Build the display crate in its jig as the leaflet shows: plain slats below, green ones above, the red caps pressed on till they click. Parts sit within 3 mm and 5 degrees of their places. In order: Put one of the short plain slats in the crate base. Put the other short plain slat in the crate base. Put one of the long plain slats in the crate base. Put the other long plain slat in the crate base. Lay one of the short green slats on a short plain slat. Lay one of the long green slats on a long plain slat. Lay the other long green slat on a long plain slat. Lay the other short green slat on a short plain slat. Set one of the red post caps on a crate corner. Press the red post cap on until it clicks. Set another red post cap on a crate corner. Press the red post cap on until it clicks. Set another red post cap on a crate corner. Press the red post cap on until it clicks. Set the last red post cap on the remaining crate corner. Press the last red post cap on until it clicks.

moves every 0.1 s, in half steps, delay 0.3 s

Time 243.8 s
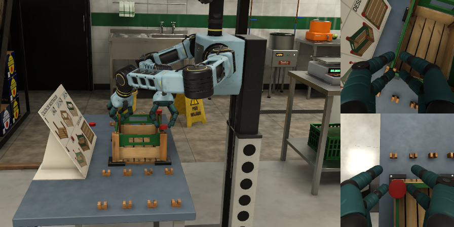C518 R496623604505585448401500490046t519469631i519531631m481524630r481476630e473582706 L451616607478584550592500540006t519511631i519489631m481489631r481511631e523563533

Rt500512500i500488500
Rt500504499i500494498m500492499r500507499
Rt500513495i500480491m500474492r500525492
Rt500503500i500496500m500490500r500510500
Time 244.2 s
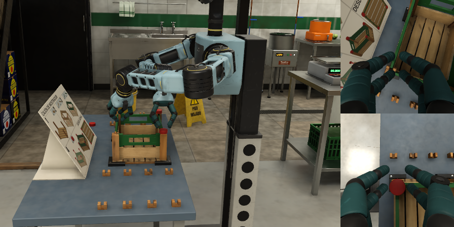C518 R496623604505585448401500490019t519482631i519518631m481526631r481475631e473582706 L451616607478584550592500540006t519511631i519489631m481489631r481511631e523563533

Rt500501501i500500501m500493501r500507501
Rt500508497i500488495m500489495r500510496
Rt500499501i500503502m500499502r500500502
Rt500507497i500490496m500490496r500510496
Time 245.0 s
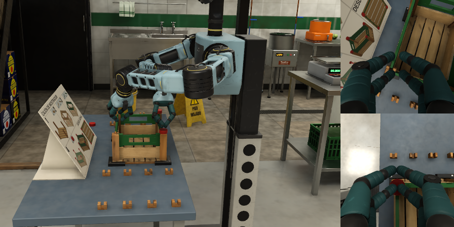C518 R496623604505585448401500490000t519493629i519505628m481506628r481494628e473582706 L451616607478584550592500540006t519511631i519489631m481489631r481511631e523563533

R502518504i500505502m500504502
R502520504m500503501r500498501
R502524502m500504501
R502524502
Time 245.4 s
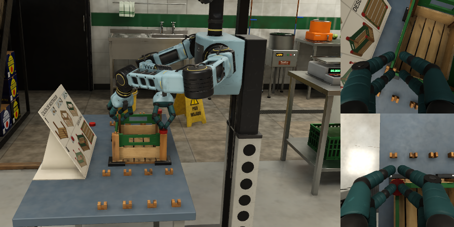C518 R496624604505585448401500490004t519489631i519510631m481508630r481491630e474583706 L451616607478584550592500540006t519511631i519489631m481489631r481511631e523563533

R500524502500500498500m500504502r500496502
Rr500495503
Rm500504503
Rm500505504r500494504
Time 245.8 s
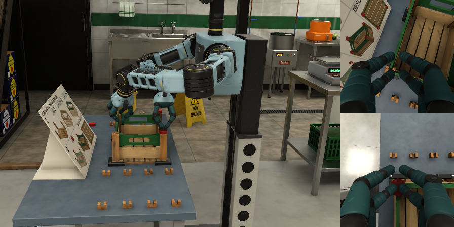C518 R496624604505585448401499490006t519489631i519511631m481509629r481492629e474583706 L451616607478584550592500540006t519511631i519489631m481489631r481511631e523563533

hold
R500520502t500493500i500507500m500513504r500486504 L498498500
R500508504t500481500i500519500m500529502r500471502 L490498501
R499490506i500519500m500534502r500465502 L478498498
R488468519t500487500m500537501r500462501 L456498499500498500500
R473446533m500520500r500483500 L433498495500496500500
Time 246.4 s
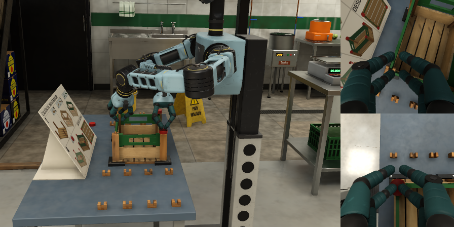C518 R496624604505585448401500489011t519486631i519513631m481509630r481491630e474583706 L451616607478584550592500540006t519511631i519489631m481489631r481511631e522563533

R454446559m500499499r500502499 L419498496500494500500
R436460579m500490500r500510500 L417498495
R422476597r500510500 L431498495500496502500
R412484604m500493500 L449498497
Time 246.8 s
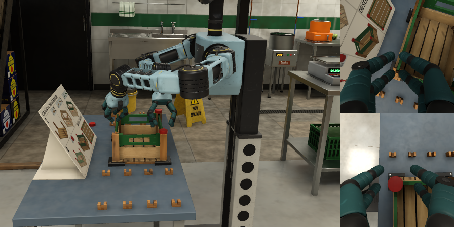C518 R493619607506585448401500490044t519470631i519530631m481542631r481458631e472580711 L443616606478584550591499541006t519511631i519489631m481489631r481511631e516564536

R411486608 L472498499
R411488610500502500500
R409490610500506502500
R409492610500512500500
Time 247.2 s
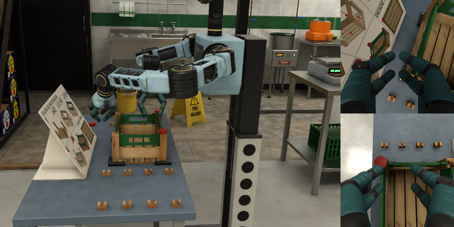C518 R480615622506585447401500490045t519470631i519531631m481532631r481468631e473577729 L431616605478584550591499542006t519511631i519489631m481489631r481511631e510565540

R409494610500518500500
R409496610500524500500
R409498610502530500500
R409498610502536500500
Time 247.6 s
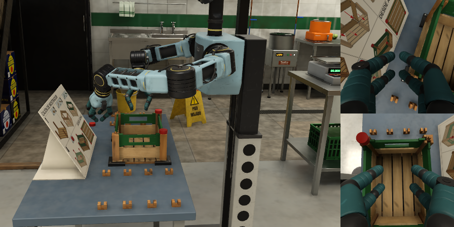C518 R465614639504585447400500494045t519470631i519531631m481531631r481469631e478575745 L431616605477583550590500543006t519511631i519489631m481489631r481511631e510565540

R409500610502538502500
R411502610500540502500
R413508608500540502500
R414518604500540500500
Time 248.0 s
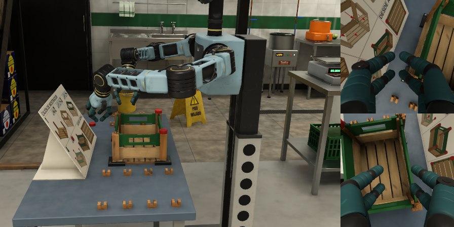C518 R449613656495585447401501511045t519470631i519531631m481531631r481469631e485573756 L430616605477583550590500543006t519511631i519489631m481489631r481511631e510565540

R418532599500540500500
R422546597502540500500
R425562592502540502500
R427574590502540502500 L502500500
